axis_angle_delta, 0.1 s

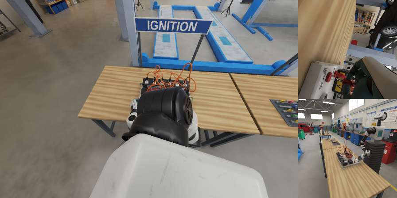R 192 -453 80, -35 -81 -48, 91 -42 6, 2, tips 18 34 106, 18 57 108, 7 45 63, -10 43 56, -22 42 51. Base. Head -73 55. Camera 10 -73 736, 17 -54 -82, -95 -30 0

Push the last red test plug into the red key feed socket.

position: 0.0 0.1 -0.4; gripper: 0.0; thumb: 0.0 0.4 -0.2; index: 0.1 -0.7 -0.3; middle: 0.0 0.0 0.0; ring: 0.0 0.0 0.0; little: 0.0 0.0 0.0
base: 0.0 0.0 0.0
